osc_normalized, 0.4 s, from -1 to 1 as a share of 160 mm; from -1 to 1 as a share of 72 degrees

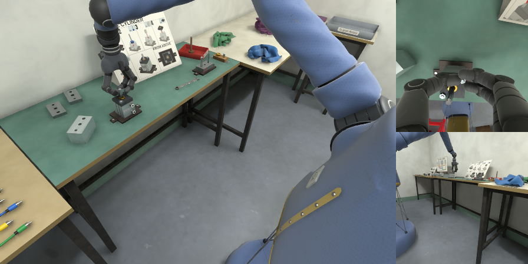R 936 -145 891, 1 0 -100, -14 -99 0, 0, tips 0 -13 159, 15 2 156, -15 15 161. Base. Camera 276 383 1420, 34 -64 -69, -87 -50 4

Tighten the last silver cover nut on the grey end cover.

[-0.026, -0.026, -0.001, 0.003, 0.005, -0.623, 1.00, 0.000, 0.009, 0.000, 0.000, 0.000, 0.000, 0.000, 0.000, 0.000, 0.000, 0.000, 0.000]
